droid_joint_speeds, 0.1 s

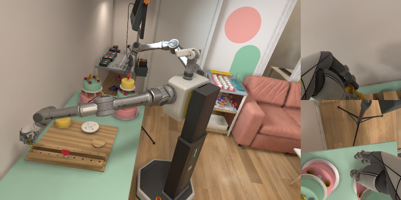R joints 109 40 -117 65 -23 56 -66, 734 25 342, 8 91 -41, -4 -41 -91, 45, tips 26 88 116, 35 145 115, 6 155 121, -23 146 116. L joints 26 95 -57 46 -84 36 -146, 455 916 129, 2 4 -100, -42 -90 -5, 6, tips 17 -39 134, 25 -61 135, 6 -61 135, -11 -43 65. Torso joints 729. Base. Camera -584 1141 1027, 55 -67 -50, -71 -69 15

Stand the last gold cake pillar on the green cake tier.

[0.00, 0.00, 0.00, -0.01, 0.00, 0.00, 0.00, 0.57, 0.000, 0.000, 0.000, 0.000, 0.000, 0.000, 0.000, 0.000, 0.000, 0.000, 0.000, 0.000, 0.18, 0.29, 0.04, 0.63, -0.22, 0.18, 0.25, 1.00, 0.000, 0.000, 0.000, 0.000, 0.000, 0.000, 0.000, 0.000, 0.000, 0.000, 0.000, 0.000, -0.001, 0.000, 0.000, 0.00]
